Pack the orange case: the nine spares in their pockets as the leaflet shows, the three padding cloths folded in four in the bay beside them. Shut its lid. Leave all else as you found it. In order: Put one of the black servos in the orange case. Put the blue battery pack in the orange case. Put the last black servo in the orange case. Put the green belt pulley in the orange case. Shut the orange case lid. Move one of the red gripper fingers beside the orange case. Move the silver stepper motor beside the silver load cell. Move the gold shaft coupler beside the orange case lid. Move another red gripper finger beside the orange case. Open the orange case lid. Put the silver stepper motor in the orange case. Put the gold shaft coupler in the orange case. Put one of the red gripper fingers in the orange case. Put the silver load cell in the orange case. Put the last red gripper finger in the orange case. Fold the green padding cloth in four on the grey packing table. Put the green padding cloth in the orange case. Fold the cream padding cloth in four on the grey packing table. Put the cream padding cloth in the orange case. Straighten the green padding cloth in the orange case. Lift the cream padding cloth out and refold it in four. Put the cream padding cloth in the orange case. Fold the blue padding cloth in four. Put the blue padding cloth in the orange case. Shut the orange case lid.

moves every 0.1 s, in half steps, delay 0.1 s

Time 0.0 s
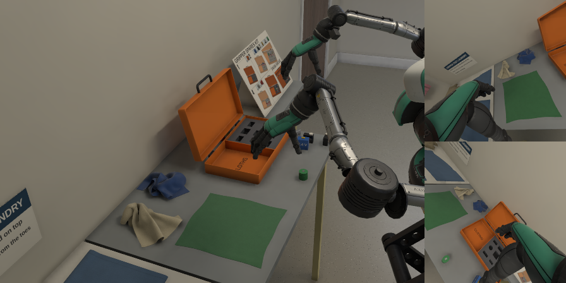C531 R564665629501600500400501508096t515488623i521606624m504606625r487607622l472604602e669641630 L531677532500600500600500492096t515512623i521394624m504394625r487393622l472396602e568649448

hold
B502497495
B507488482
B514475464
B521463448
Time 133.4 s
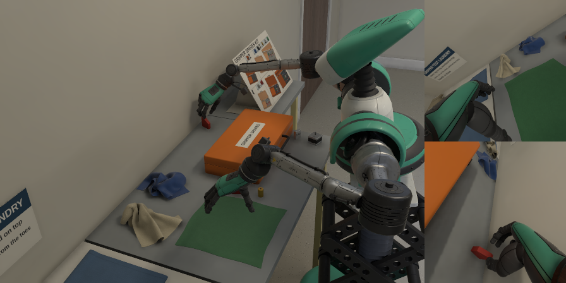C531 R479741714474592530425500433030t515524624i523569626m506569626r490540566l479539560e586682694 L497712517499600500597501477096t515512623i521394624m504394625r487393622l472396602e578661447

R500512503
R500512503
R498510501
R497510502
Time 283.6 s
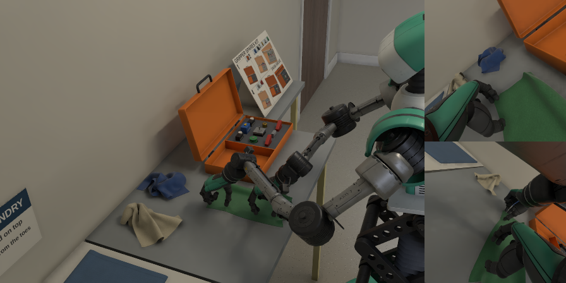C531 R526751555502600500408502539041t515519625i524575625m506575626r490540566l479539559e596704617 L487752573501600500592500461042t515481624i523425626m506424625r490460566l479461560e549706488

R499510498e495490504
L500500500
hold
hold
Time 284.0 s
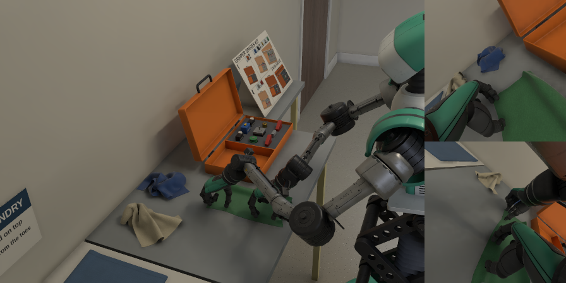C531 R526753554501600500408501539041t515519625i524575625m506575626r490540566l479539559e595702617 L487753573501600500592500461042t515481624i523425626m506424625r490460566l479461560e550706488

R500500500
hold
L500500500498502501500
R500502500 L500502500
R500506500 L501504502497500503500
R502508499 L501506502495500504500
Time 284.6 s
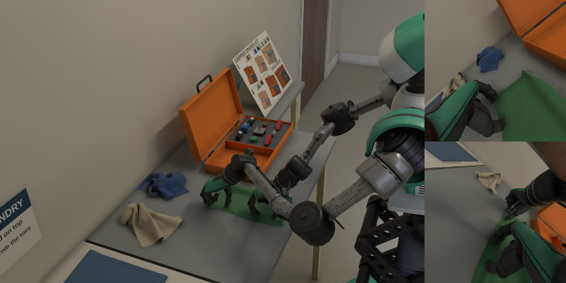C531 R526754554501600500408501539041t515519625i524575625m506575626r490540566l479539559e595702617 L487754573500600499592500460042t515481624i523425626m506424625r490460566l479461560e549706488

R502508499 L503508503
R501506502 L501506502496500501500
R501504502 L502504499496500501500
L502504499i501499500
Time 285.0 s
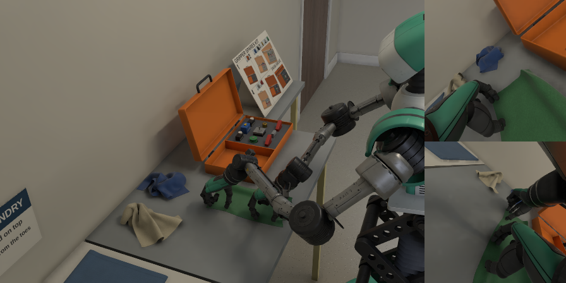C531 R526755554501600500408501539041t515519625i524575625m506575626r490540566l479539559e595703617 L487755574498600497592501460041t515481624i523426626m506424625r490460566l479461560e550706489

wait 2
R500500500
R500502500 L500506500
R500506500
R500506500 Li500499500
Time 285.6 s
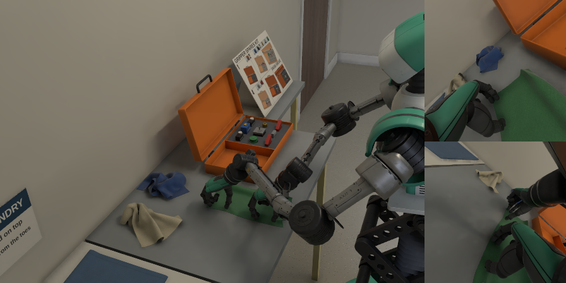C531 R526756554501600500408501539041t515519625i524575625m506575626r490540566l479539559e595703617 L487755574497600496592501460041t515481624i524426625m506424625r490460566l479461560e550706489

R500506500
R500506500500500500500
Rm500501500
Ri500501500 L501508497
R498506501t500504500i500499500m500499500 Lt500499500
Rt500509498i499496499m500496499r500500499l500500499 L503508497t501490498i500504499m500504499r500500499l500499499
R496504501t501520496i499491499m500491498r500500497l500500497 Lt502479495i499510498m500510497r500500497l501500498
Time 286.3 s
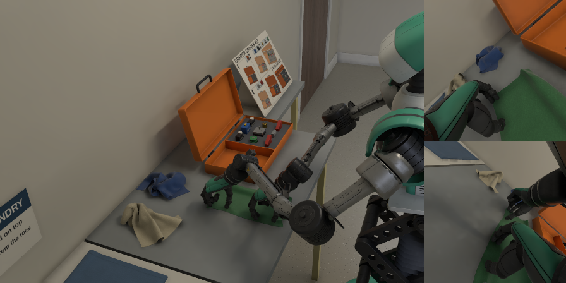C531 R526756554501600500408501539041t515518625i524575625m506575625r490540566l479539559e595703617 L487755574497600496592501460042t515481624i524425625m506424625r490460566l479461560e550707489

R494504502t503530491i498486497m499486496l501500497 L505506496t503467489i498517496m499516495l501500497
R494504502t504533487i498482495m499483494r500500497 Lt503467487i498518496m499516495r500500497l501500497
Rt503522491i499486496m499487496r500500497l501501498 L505504496t502478491i499514497m499512497r500500497
R496500501t500505499i500494499m500494499l501501498 L506502498t500496500i500506500m500505500r500500497l501500497
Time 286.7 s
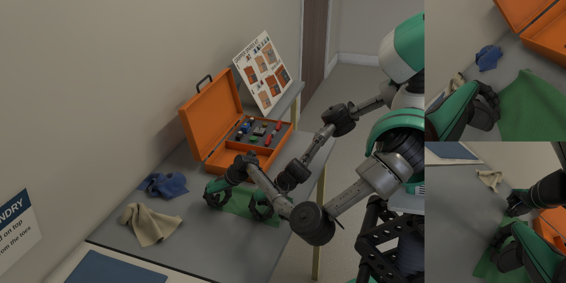C531 R525757555501600500408501539000t517547617i522561622m506561621r490540563l479539557e595703617 L488756573498600496592500460000t518451616i522440622m506439620r490460563l479461557e550707489

R497502503t499497503i500497501m501500502r500500497l500500498 L506502498t498523510i502491504m501491506r500500504l500500503
R495504504t499500501i500495500m501498501r500500497l500500498 L506504498t498516508i501495502m501494504r500500504
Rt499500502l500500498 Lt498519507i501495503m501494504r500500502l500500502
R495506504t500504500i500494499m500496500r500501497l500501498 L504508499t499504502i501497502r500500502l500500502
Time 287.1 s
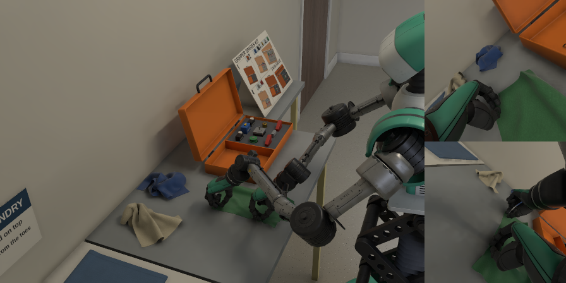C531 R524756555501600500408501539000t517546619i523559623m506558622r490540560l479540554e595703617 L489755573498600496592501460009t516462622i523439624m506437624r491460564l479461558e550707488

Rt500502500i500496499l500501498 L504508499t500497500i500499501m500501500r500500501l500500501
R494506502t500508497i499493498m499494498 L505510496t501485496i500503499m500506498r499499499l500499499
R494506502t500508497r499501499l500501499 L506508498t502477491i499509496m499511495r500500497l500500497
R495506504t501516492i498489496m499491495r499502499 L506508498t504471485i498514494m499515493l501500497
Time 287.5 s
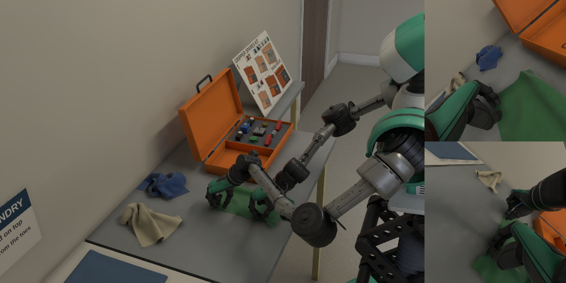C531 R524756555501600500408501539000t517546620i523557624m506556623r490541557l479541552e595703617 L489755573497600496592501460008t516461623i523439625m506438625r490460565l479461559e550707487

R495506504t502520490i498487495m500489494 L506506498t504475486i498513495m499513494r500500497l501500498
R495504504t503523488i498486495m500488494 Lt503480488r500500497l501499498
R495504504t503523487i498485494m500488494 L503506497t503481489i498513496l500500498
R498500501t503524486m499487493 L498500501500500500500t499514506i501496502m501495504r500500505l500501504
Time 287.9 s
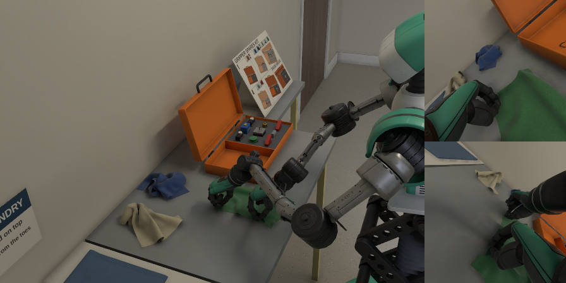C531 R523756556501600500408501539000t517547620i523556624m507555623r490543556l478542551e595703616 L490755572498600496592501460000t516448618i523442623m505447621r490460561l479460556e551707487

Rt503525486i496484494m498486493 Lt499510506i501499502m501498504
L498502501i501501501m501499503
Ri495484493m497485492 Lt499502503i501502501m500503501
Rt503526485i497483492 Lt500498501i500503501m500505500
